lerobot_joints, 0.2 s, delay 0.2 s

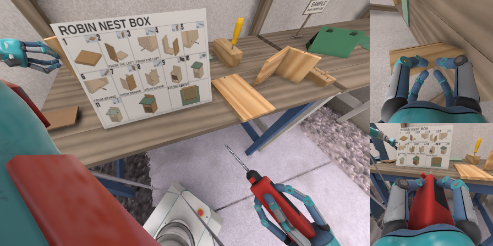R joints 21 44 -92 89 -136 -46 -58, 262 -96 915, 40 92 0, 65 -28 -71, 34, tips 0 -24 122, 22 0 122, 0 23 122, -26 0 122. L joints -21 42 45 60 104 -69 -43, 239 719 975, 83 -17 -53, -51 -62 -60, 24, tips 0 20 119, 18 0 118, 0 -17 118, -15 0 117. Torso joints 641. Base. Head 35 55. Camera 134 41 1224, 47 33 -82, 57 -82 0
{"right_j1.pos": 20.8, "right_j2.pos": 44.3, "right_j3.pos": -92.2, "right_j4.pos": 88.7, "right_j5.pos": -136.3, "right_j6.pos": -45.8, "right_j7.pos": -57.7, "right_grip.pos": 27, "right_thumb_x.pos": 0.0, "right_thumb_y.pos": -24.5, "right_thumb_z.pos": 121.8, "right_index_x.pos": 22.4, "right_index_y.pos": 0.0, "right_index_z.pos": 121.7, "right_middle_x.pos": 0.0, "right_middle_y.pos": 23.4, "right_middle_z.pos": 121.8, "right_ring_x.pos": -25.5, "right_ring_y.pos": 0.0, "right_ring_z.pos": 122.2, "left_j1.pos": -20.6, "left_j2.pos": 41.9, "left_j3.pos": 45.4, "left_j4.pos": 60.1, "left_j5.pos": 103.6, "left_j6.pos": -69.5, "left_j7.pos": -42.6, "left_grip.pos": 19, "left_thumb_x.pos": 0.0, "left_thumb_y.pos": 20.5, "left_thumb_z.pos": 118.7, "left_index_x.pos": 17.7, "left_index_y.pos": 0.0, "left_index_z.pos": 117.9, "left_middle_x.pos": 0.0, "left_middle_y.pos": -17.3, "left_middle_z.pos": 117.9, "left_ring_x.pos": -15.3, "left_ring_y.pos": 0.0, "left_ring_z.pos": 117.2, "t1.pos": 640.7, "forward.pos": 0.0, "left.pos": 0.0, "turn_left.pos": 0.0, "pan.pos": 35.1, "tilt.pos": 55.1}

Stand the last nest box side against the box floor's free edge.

{"right_j1.pos": 20.8, "right_j2.pos": 44.4, "right_j3.pos": -92.2, "right_j4.pos": 88.9, "right_j5.pos": -136.2, "right_j6.pos": -45.7, "right_j7.pos": -57.8, "right_grip.pos": 15, "right_thumb_x.pos": 0.0, "right_thumb_y.pos": 14.6, "right_thumb_z.pos": 90.1, "right_index_x.pos": -24.7, "right_index_y.pos": 1.0, "right_index_z.pos": 72.7, "right_middle_x.pos": -2.0, "right_middle_y.pos": -24.6, "right_middle_z.pos": 71.8, "right_ring_x.pos": 24.5, "right_ring_y.pos": 1.0, "right_ring_z.pos": 71.2, "left_j1.pos": -15.9, "left_j2.pos": 41.6, "left_j3.pos": 42.8, "left_j4.pos": 56.7, "left_j5.pos": 101.5, "left_j6.pos": -67.5, "left_j7.pos": -43.8, "left_grip.pos": 42, "left_thumb_x.pos": 0.0, "left_thumb_y.pos": 32.4, "left_thumb_z.pos": 122.9, "left_index_x.pos": 34.3, "left_index_y.pos": 0.0, "left_index_z.pos": 123.1, "left_middle_x.pos": 0.0, "left_middle_y.pos": -34.0, "left_middle_z.pos": 123.0, "left_ring_x.pos": -32.5, "left_ring_y.pos": 0.0, "left_ring_z.pos": 122.7, "t1.pos": 640.7, "forward.pos": -0.3, "left.pos": 0.0, "turn_left.pos": 0.0, "pan.pos": 35.0, "tilt.pos": 55.0}
